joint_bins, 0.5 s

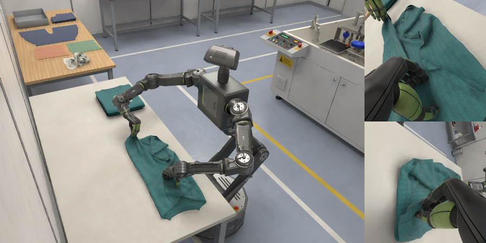R joints 74 42 -77 70 -60 85 59, 515 -183 71, 26 29 -92, -75 66 -1, 0, tips 18 44 125, 22 58 128, 5 50 127, -13 47 122, -27 49 109. L joints 63 59 -74 91 111 -66 -69, 449 239 19, 0 -1 -100, 1 100 -1, 50, tips 15 -14 124, 20 -79 126, 4 -80 125, -13 -80 121, -27 -82 109. Torso joints 374. Base. Camera 991 1309 1274, -39 -71 -58, -89 47 2

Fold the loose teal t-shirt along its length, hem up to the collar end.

120 114 121 112 125 141 108 0 128 128 128 128 128 128 128 128 128 128 128 128 128 128 128 128 128 128 128 128 128 128 143 127 128 129 129 127 127 127 129 128 128 128 128 128 128 128 128 128 128 128
